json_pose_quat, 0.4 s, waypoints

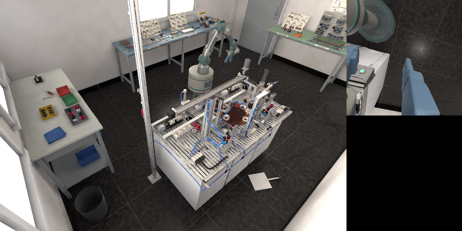R 110 453 935, 0 0 -100, 0 100 0, 90. Base. Camera 1627 -1753 2240, -58 45 -68, 61 79 0
{"arm": {"position": [0.110, 0.453, 0.935], "rotation": [0.001, 0.000, -1.000, 0.001], "gripper": 0.090}, "base": [0.000, 0.000, 0.000]}

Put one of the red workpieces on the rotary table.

{"arm": {"position": [0.111, 0.453, 0.836], "rotation": [0.000, 0.000, -1.000, 0.001]}}
